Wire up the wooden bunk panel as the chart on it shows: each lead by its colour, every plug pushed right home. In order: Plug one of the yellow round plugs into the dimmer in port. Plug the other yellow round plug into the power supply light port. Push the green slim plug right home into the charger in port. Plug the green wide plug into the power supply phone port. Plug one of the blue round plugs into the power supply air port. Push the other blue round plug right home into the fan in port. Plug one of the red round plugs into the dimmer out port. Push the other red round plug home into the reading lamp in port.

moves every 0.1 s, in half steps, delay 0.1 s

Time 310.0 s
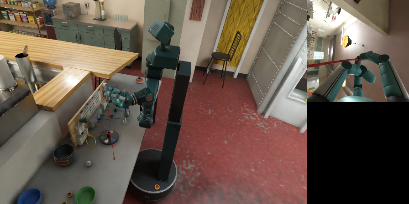C538 R453639437425448460544415529020t500529603i512507648m489507648e507718479

R517544463512484493500
R511558483511494491500
R506568499509502489500
R502574508509508489500
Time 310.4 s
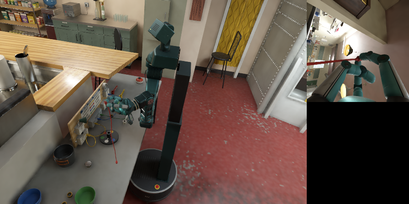C538 R456648430427455449537411526020t500529603i512507648m489507648e508721483

R500578514509510489500
R500584522510512488500
R499590531510516488500
R496594543510520488500
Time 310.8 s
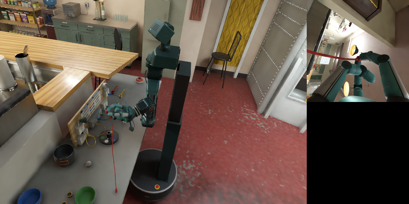C538 R456664433420464451531407518020t500529603i512507648m489507648e511729491

R492598552512522486500
R489596560510522488500
R485594567510524488500
R480590571512526489500
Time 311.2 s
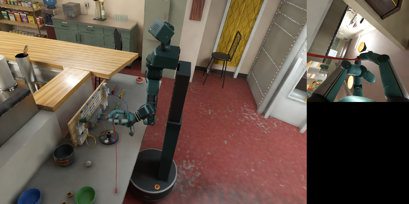C538 R454687445410476463524403505020t500529603i512507648m489507648e514736505

R476590573513528487500
R470590571513528487500
R464590569516526487500
R459590566517526485500
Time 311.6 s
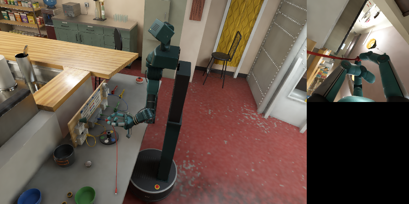C538 R449706460403486479516402492020t500529603i512507648m489507648e514741518

R454594563515526484500
R450596558515524481500
R446596556513522477500
R444596552510522473500
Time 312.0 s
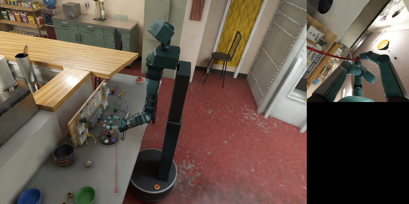C538 R439726474400500496501402479020t500529603i512507648m489507648e513742527

R445592547509520472500
R464560529505512482500
R486522510
hold
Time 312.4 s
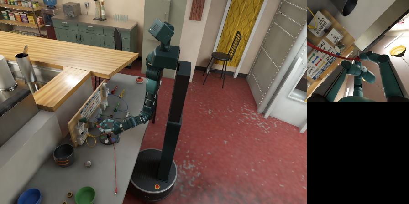C538 R429742482401514508484405475020t500529603i512507648m489507648e511742528

hold
hold
hold
R473540518502508487500
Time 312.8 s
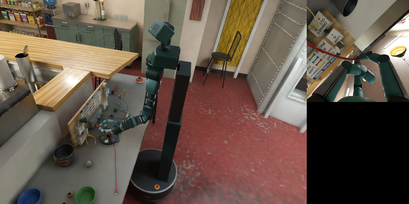C538 R430742482401514507484405475020t500529603i512507648m489507648e511742528

R450582536500514474500
R437602545496516466500
R436604542490516465500
R437602540484514463500
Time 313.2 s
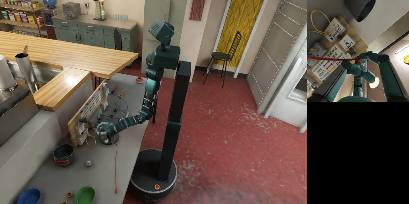C538 R420759489407532516465409479020t500529603i512507648m489507648e507742527

R441602538479514462500
R444598537474514464500
R448594535470516466500
R457586529472514470500
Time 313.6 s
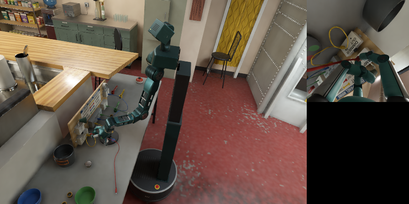C538 R408781497420557518442419498020t500529603i512507648m489507648e498740525

R468576522477510477500
R481556514486506486500
R493536507493504493500
R498516503497502498500
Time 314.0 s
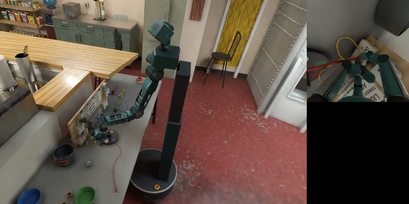C538 R402795501430570515431429513020t500529603i512507648m489507648e489738525

hold
hold
R500500500
hold
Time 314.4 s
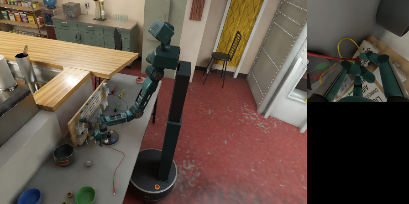C538 R402797501431571515431429514020t500529603i512507648m489507648e488737525

hold
hold
R490520501503500499500
R477542502
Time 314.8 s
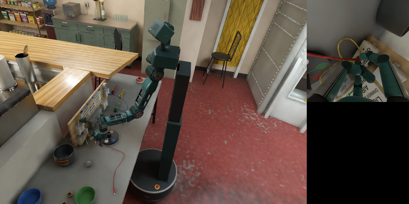C538 R402797501431571515431429514020t500529603i512507648m489507648e488737525

R471548505503500499500
R469540503503500499500
R472526506503500499500
R475512505
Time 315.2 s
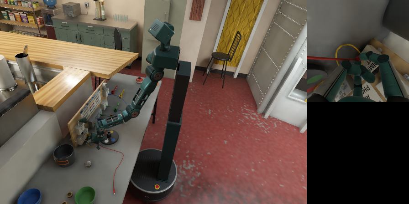C538 R396806502431571517430429512020t500529603i512507648m489507648e481734522

R481502504
R486498503
R486500503
R485500505
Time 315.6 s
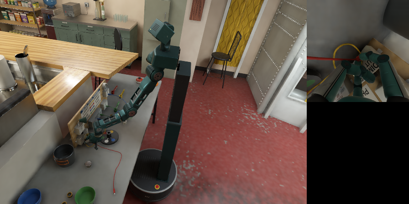C538 R392807503431571517430429512020t500529603i512507648m489507648e476731521

R483498503
R482496502
R479496503
R476496503
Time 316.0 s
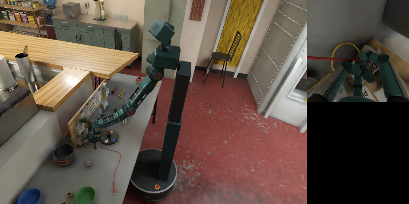C538 R390807503432571517430430512020t500529603i511507647m489507647e473729520

R476496503
R473496504t500500501
R473498504t500500502
R476500503
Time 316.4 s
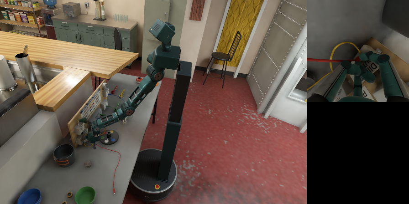C538 R389807504432571517430430512020t500529604i511507647m489507647e471728520

Rt500500502
R479496503
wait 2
R482496502
R486498500
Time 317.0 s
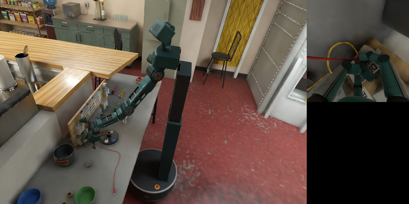C538 R388807504432571517430430512020t500529606i511507647m489507647e470727520

R491498499
R497498501
R497498501
hold
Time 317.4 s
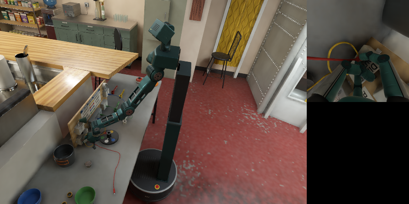C538 R388807504431571517430429512020t500529606i512507647m489507647e471728520

hold
hold
hold
Rt500500497i507504499m493504499
hold
